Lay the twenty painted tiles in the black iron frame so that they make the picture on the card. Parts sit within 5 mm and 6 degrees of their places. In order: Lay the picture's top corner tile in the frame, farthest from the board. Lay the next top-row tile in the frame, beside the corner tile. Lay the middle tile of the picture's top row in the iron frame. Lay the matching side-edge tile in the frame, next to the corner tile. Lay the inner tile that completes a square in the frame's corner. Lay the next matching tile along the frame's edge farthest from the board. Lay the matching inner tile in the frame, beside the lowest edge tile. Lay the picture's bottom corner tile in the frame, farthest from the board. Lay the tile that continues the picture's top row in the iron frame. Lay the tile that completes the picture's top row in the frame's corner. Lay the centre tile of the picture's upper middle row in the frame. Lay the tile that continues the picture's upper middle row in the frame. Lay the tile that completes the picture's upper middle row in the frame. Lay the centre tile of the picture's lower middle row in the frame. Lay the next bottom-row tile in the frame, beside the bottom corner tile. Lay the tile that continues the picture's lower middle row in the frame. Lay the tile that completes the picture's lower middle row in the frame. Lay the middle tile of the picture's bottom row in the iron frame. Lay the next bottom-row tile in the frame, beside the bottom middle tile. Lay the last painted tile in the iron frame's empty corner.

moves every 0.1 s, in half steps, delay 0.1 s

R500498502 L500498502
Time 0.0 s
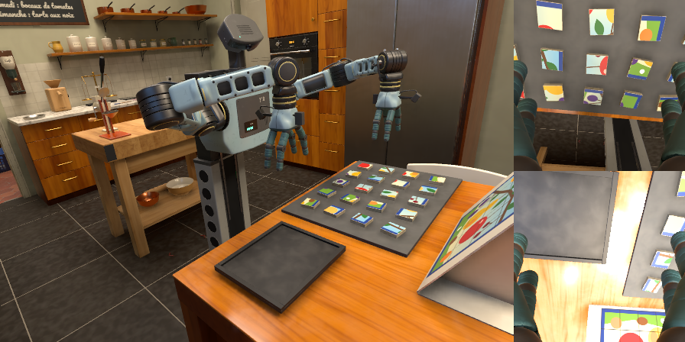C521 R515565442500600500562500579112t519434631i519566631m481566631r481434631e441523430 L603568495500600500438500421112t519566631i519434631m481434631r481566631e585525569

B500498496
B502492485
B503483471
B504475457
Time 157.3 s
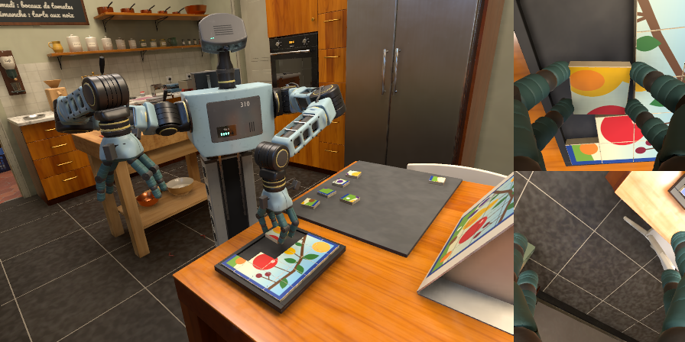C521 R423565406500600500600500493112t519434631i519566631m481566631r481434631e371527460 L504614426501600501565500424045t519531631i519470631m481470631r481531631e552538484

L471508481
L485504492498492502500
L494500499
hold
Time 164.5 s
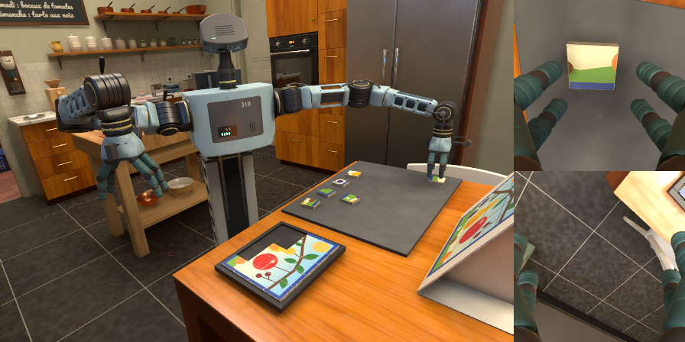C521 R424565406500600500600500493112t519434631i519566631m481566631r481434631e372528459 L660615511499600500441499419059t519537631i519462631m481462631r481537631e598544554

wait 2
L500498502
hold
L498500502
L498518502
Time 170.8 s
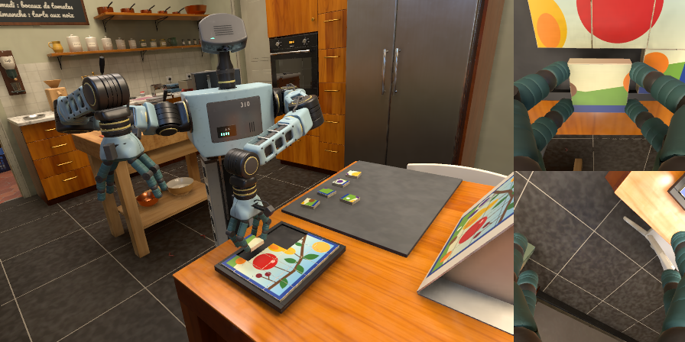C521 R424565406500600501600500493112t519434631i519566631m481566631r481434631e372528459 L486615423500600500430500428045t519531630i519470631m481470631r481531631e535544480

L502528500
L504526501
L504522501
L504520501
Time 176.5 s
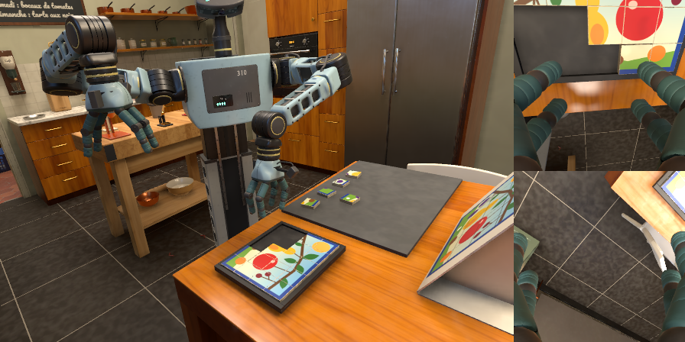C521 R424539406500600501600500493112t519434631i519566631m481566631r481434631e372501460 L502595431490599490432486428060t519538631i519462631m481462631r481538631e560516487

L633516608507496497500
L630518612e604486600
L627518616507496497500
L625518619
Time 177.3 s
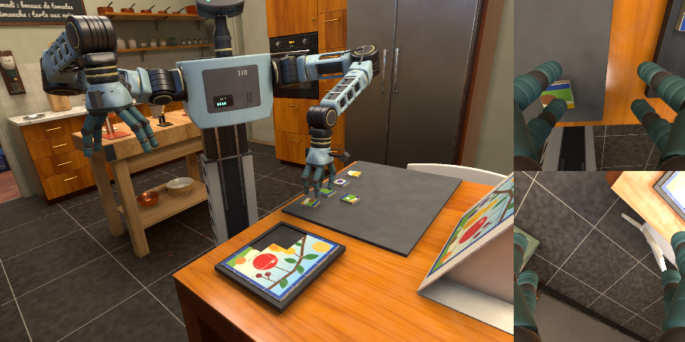C521 R424539406500600501600500493112t519434631i519566631m481566631r481434631e371501460 L543601466493599493434490425060t519538631i519462631m481462631r481538631e592513522

L606518634505496497500e524538682
L604518638505496497500
L599520639505496495500
L597520643
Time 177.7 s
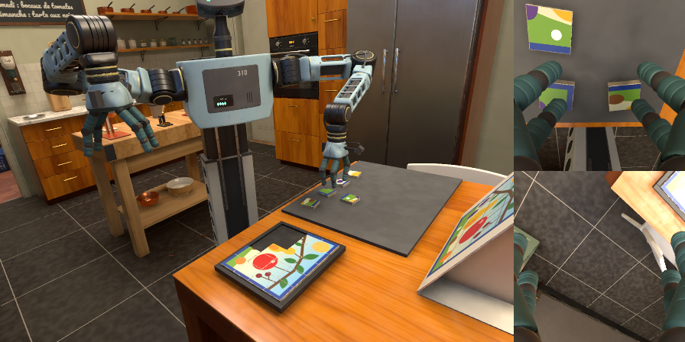C521 R424539406500600501600500493112t519434631i519566631m481566631r481434631e372501460 L560603487495600494436492424060t519538631i519462631m481462631r481538631e598518551

L592518646507498495500
L589518650507496495500e429500663
L585518651e416490649
L583520655507496495500e408482633
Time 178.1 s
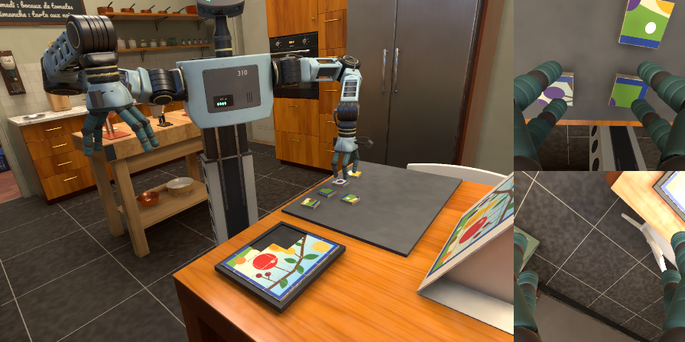C521 R424539406500600501600500493112t519434631i519566631m481566631r481434631e372501459 L574606509496600496437494423060t519538631i519462631m481462631r481538631e590522580

L577522652
L565528636505496495500
L553534614505496495500
L537532583
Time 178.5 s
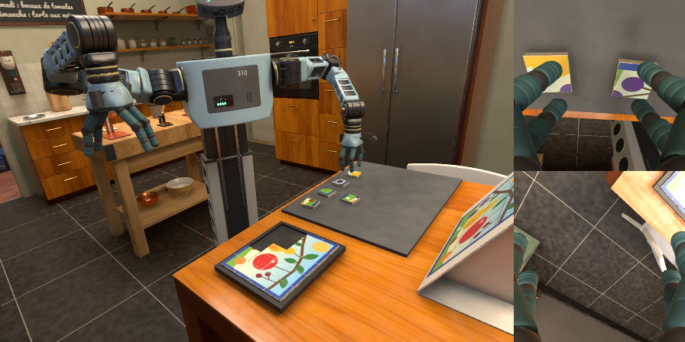C521 R424539407500600501600500493112t519434631i519566631m481566631r481434631e372501459 L586610532498600497438497422060t519538631i519462631m481462631r481538631e576518599

L523526556
L513514532
hold
hold
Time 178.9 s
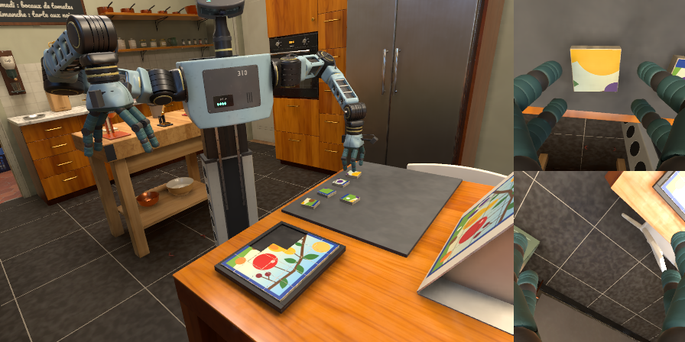C521 R424539406500600501600500493112t519434631i519566631m481566631r481434631e372501459 L591614542499600499439499421060t519538631i519462631m481462631r481538631e572516603

hold
L500500502
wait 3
L498500502
hold
hold
L496520499
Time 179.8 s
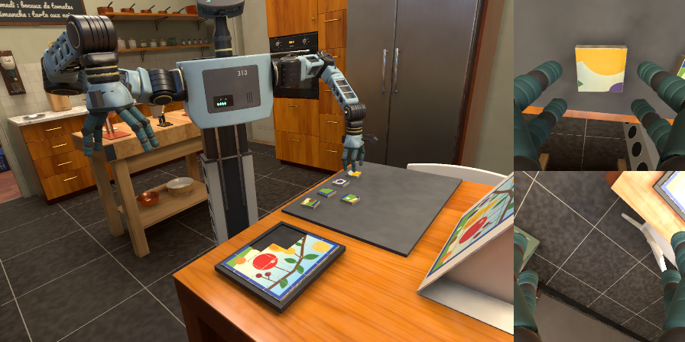C521 R424539406500600500600500493112t519434631i519566631m481566631r481434631e372501459 L591615543500600499439499421060t519538631i519462631m481462631r481538631e572516603

Re500498500 L496540499502500498500t500496500i500504500m500504500r500496500e521514483
L496546499i500506500m500506500r500494500e528512476
L498540500t500496500i500504500m500505500r500496500e526508476
L498526500t500495500i500505500m500505500r500495500e524498479
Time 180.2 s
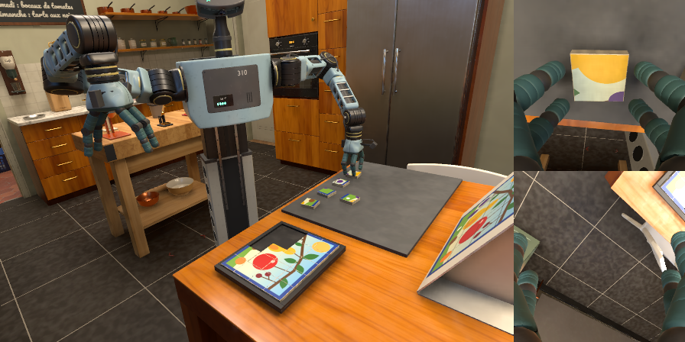C521 R424539406500600501600500493112t519434631i519566631m481566631r481434631e372501459 L591620543500600500439500421053t519535631i519466631m481466631r481534631e574518601

L498514502t500495500i500504500m500504500r500496500e516494486
Lt500497499i500506499m500506499r500494499e508490489
Lt500495498i500510498m500510498r500490498
L500502502t500492498i500514497m500514497r500486497
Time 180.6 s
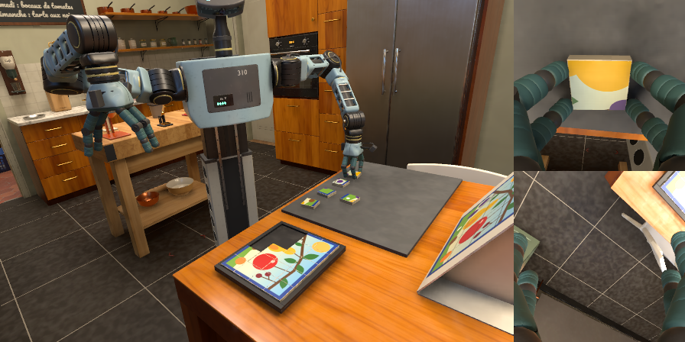C521 R424539406500600500600500493112t519434631i519566631m481566631r481434631e372501459 L591623543501600500439501421047t519532631i519469631m481469631r481531631e577517598

Li500513498
hold
Li500512498
L500498502
L498486502
L498470502
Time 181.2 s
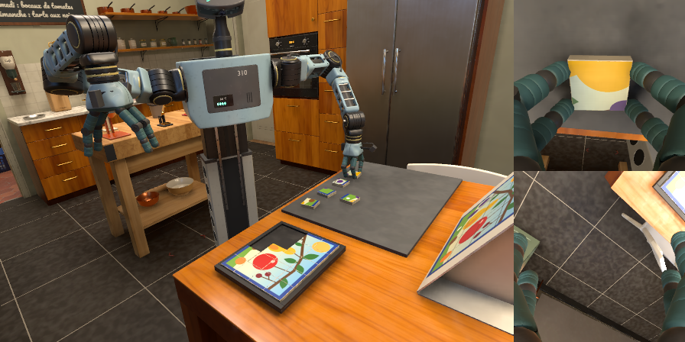C521 R424539406500600500600500493112t519434631i519566631m481566631r481434631e372501459 L591623543500600501439501421045t519531630i519470631m481470631r481531631e578517598

L496452499500502500500
L491444493500506500500e476486523
L481450469500514500500e495498503
L467464442500522502500e519510483
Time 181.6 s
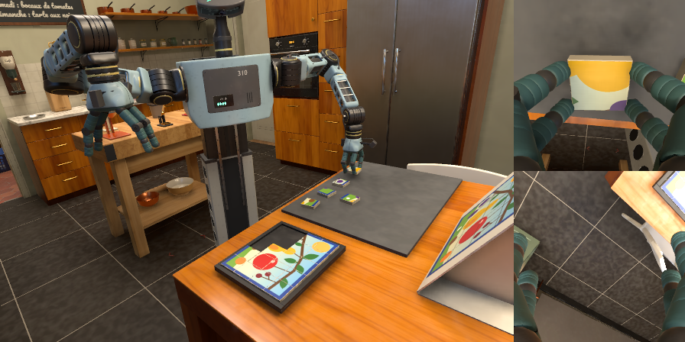C521 R424539406500600500600500493112t519434631i519566631m481566631r481434631e372501459 L591617542501600500438501421045t519531630i519470631m481470631r481531631e575515600

L448480407500534502500
L434490382500544500500
L420496366500552500500
L413496359500554500500
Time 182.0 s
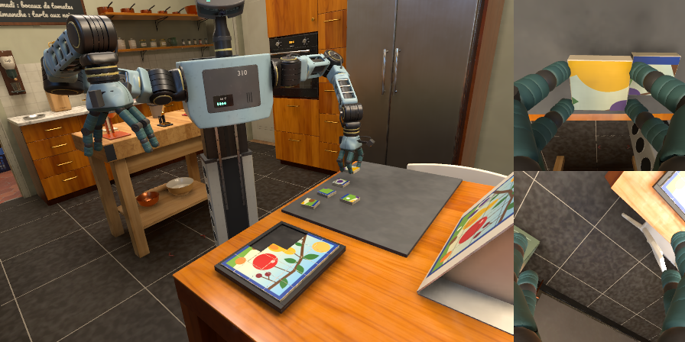C521 R424539407500600500600500493112t519434631i519566631m481566631r481434631e372501459 L584613530500600501427501432045t519531630i519470631m481470631r481531631e581517594

L409498360500556502500
L407498360498556502500
L403498361498556502500
L400498363498556502500e524514309
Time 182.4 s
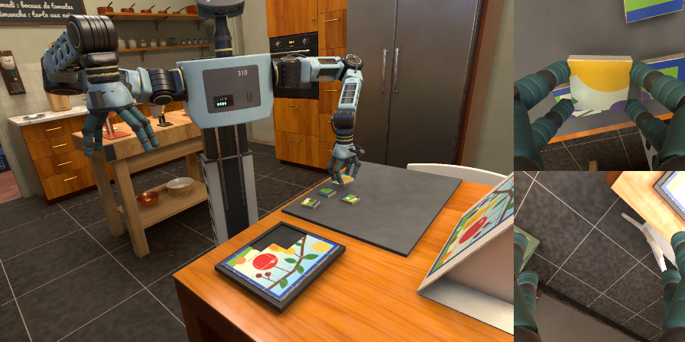C521 R424539406500600500600500493112t519434631i519566631m481566631r481434631e372501459 L571613508500600501410501457045t519531630i519470631m481470631r481531631e595521570

L398498364498556502500
L398496366498556502500
L396496368498556502500
L393496370498554502500
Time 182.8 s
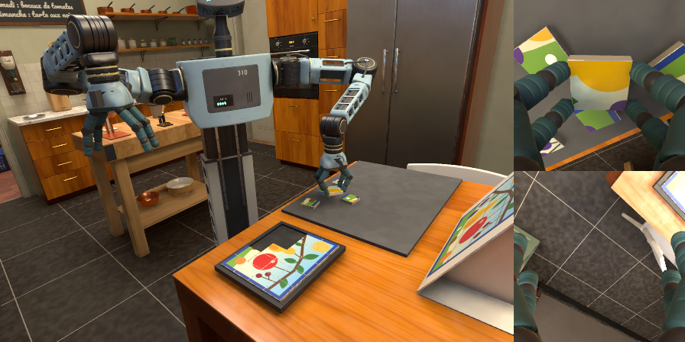C521 R424539406500600500600500493112t519434631i519566631m481566631r481434631e372501460 L555613486500600501401500486045t519531630i519470631m481470631r481531631e597524540

L389498371498554502500
L387498373498556502500
L386498375498556502500e406512366
L384498376498556502500
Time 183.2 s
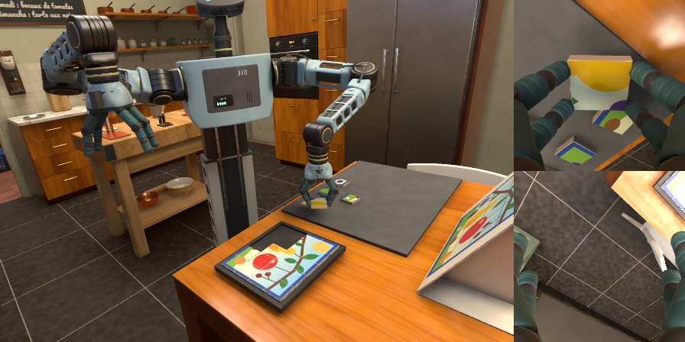C521 R424539406500600500600500493112t519434631i519566631m481566631r481434631e371501460 L539613465500600501401500516045t519531630i519470631m481470631r481531631e588527514

L384498378496556501500
L385500384496556501500
L397504398496556501500
L412512415498554502500
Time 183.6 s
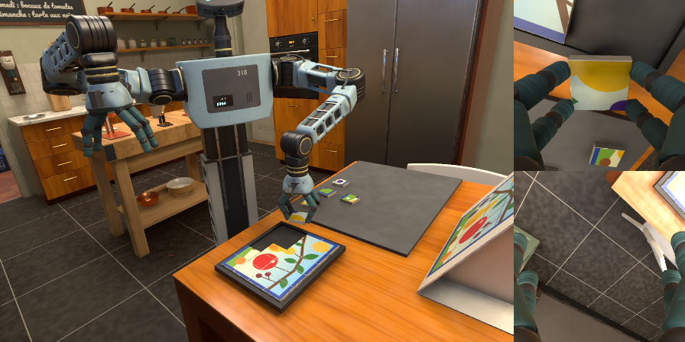C521 R424539406500600500600500493112t519434631i519566631m481566631r481434631e371501460 L520613445500600501411500546045t519531630i519470631m481470631r481531631e570529495

L437514439498544502500
L458512459498534502500
hold
hold
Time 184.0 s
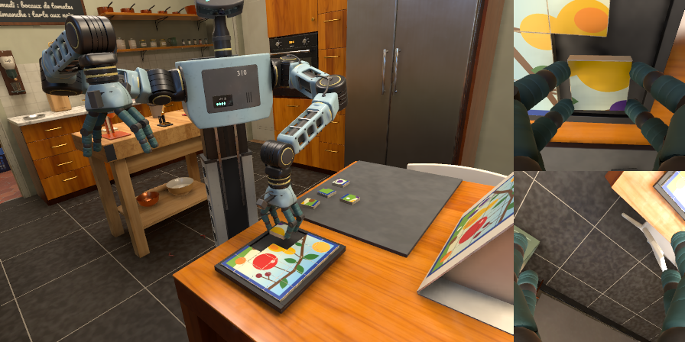C521 R423539406500600500600500493112t519434631i519566631m481566631r481434631e371501460 L508615433500600502426499567045t519531630i519470631m481470631r481531631e555532487

L500500498
hold
L502498502498500500500
hold
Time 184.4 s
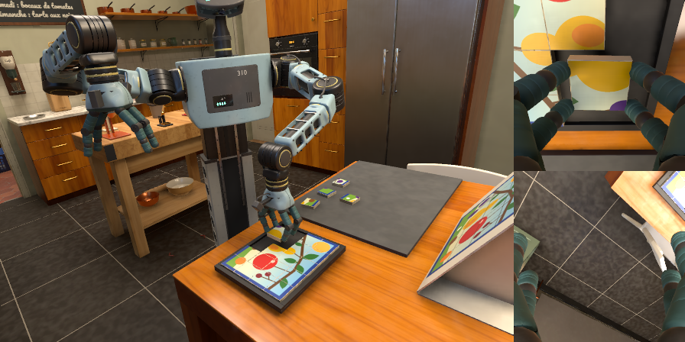C521 R424539406500600500600500493112t519434631i519566631m481566631r481434631e371501460 L507615432500600501429499570045t519531630i519470631m481470631r481531631e553533486

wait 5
L504498503
hold
hold
hold
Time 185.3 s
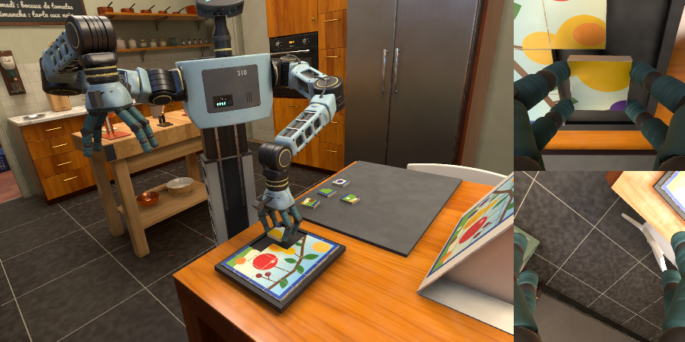C521 R424539406500600501600500493112t519434631i519566631m481566631r481434631e371501460 L507615432500600500429500570045t519531630i519470631m481470631r481531631e554533487

L504514503
L504528503498498500500
L504536503
L502534502
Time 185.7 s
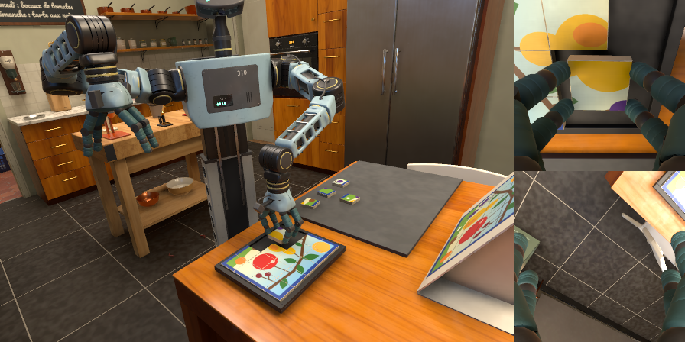C521 R424539406500600501600500493112t519434631i519566631m481566631r481434631e371501460 L507618432500600500428500570045t519531630i519470631m481470631r481531631e553534487

L500524502
L500516502t500495499i500509498m500509498r500490498
L500506502498500498500t500498500i500503500m500503500r500497500
L500498502495500495500t500501500i500499500m500499500r500501500
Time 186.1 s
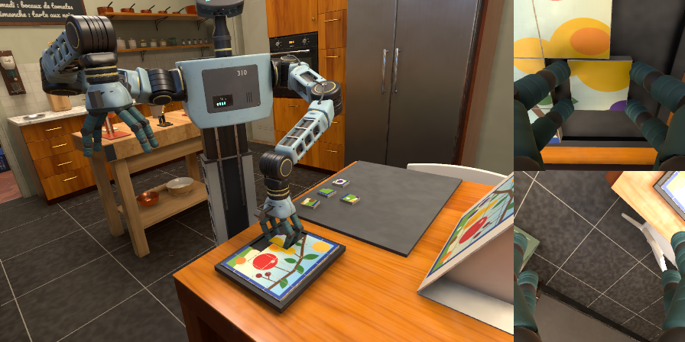C521 R424539406500600501600500493112t519434631i519566631m481566631r481434631e371501460 L507622432500600500428500569045t519531630i519470631m481469631r481531631e552536487

L497492504488502488500t500503500i500497500m500497500r500503500
L499488504481502481500t500504500i500497500m500497500r500504500
L507488493482502483500r500503500
L517492482i500497500m500498500
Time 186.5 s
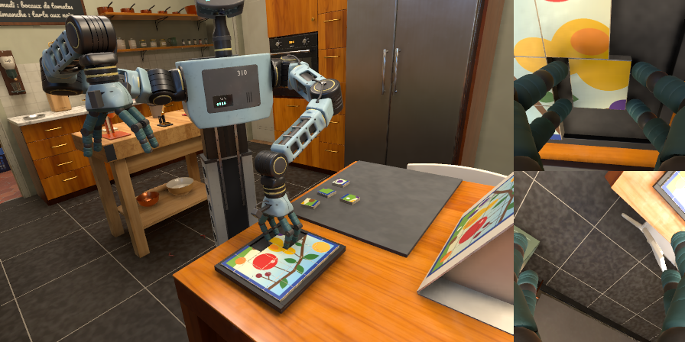C521 R424539406500600501600500493112t519434631i519566631m481566631r481434631e371501460 L507621431507600493429510570051t519534631i519467631m481467631r481534631e552535486

L520496479i500498500m500498500
L519498481
L514498488
hold
